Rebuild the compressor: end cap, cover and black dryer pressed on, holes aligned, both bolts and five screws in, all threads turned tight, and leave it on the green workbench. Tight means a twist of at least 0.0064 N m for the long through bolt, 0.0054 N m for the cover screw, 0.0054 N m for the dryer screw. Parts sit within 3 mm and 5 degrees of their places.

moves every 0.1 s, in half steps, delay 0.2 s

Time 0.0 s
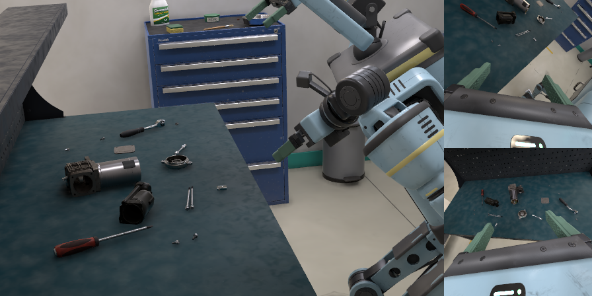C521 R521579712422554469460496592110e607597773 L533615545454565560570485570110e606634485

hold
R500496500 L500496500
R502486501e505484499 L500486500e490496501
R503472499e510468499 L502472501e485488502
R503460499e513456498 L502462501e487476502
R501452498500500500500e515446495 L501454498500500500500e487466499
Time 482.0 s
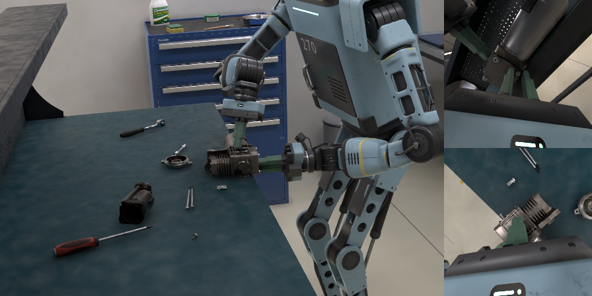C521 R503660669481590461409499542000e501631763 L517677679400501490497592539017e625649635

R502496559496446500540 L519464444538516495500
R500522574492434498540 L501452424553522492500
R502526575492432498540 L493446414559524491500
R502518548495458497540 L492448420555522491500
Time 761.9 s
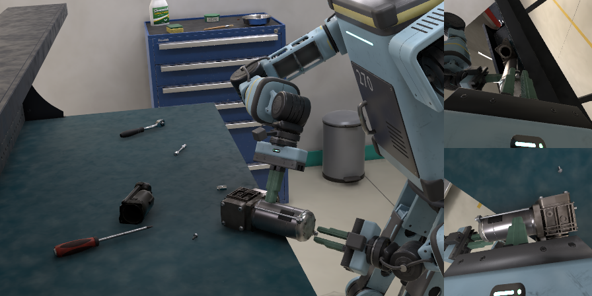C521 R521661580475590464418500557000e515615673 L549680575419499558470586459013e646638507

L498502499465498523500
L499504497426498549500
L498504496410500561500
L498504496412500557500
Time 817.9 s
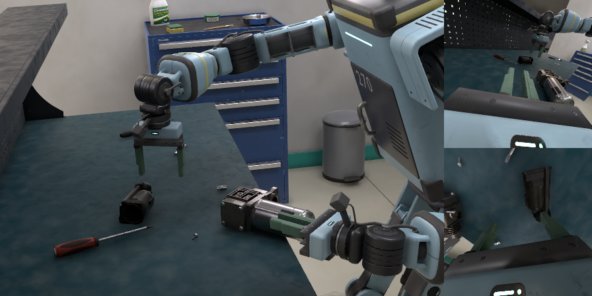C521 R457655613501600502402500519090e508593669 L522645526419499558558500581017e640647515

hold
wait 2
B507500500
B521500500
B534500500
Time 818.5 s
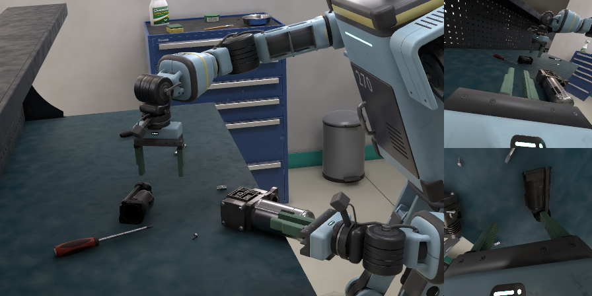C521 R457655613501600501402500519090e507593669 L522645526419499558558500581017e639647515

L489504498 B537500500
B529500500
B513500501
R511492502
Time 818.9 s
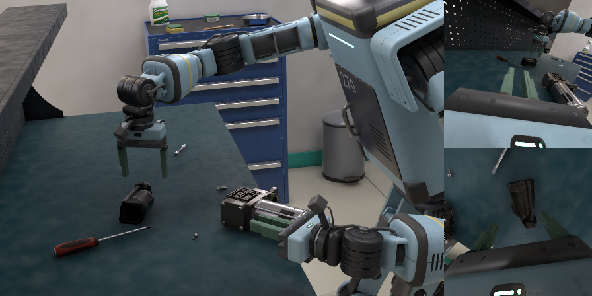C521 R444655611501600502402501519090e496593667 L509645523419500558558499581017e628647513

R508492502499500502500
R502498501
R496504500
hold
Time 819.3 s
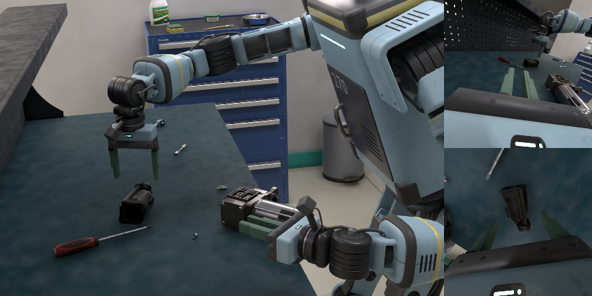C521 R442654610500600501402500519090e493593666 L508645523419499558558500581017e625647512

hold
hold
R501510498499500502500
R501520498497500501500
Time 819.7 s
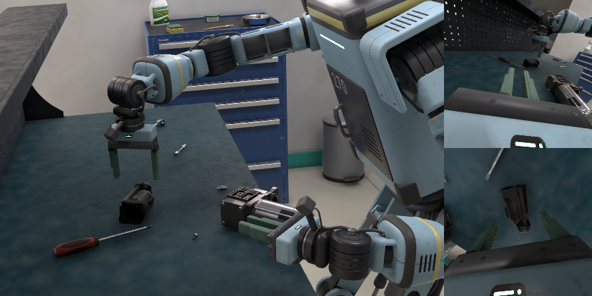C521 R442654610501600501402500519090e493593666 L507645523419499558558500581017e625647512

R501516498
hold
hold
hold
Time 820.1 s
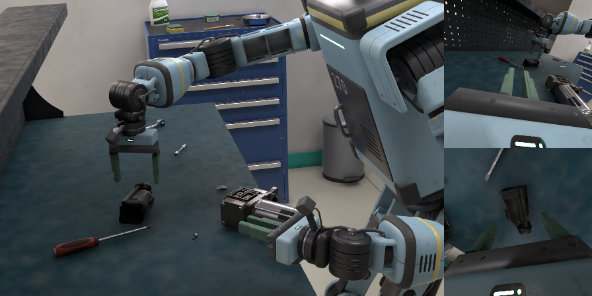C521 R442657610500600500402500519090e493595667 L507645523419499558558500581017e625647512

hold
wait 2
R500526500499506502485
R503550499499512502500
R503562499500510500500
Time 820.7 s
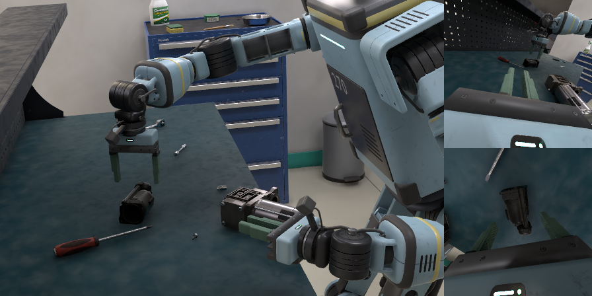C521 R442659610500600500402500521085e493596666 L507645523419499558558500581017e625647512

R498556499
R501546498
R500534500
R500518500
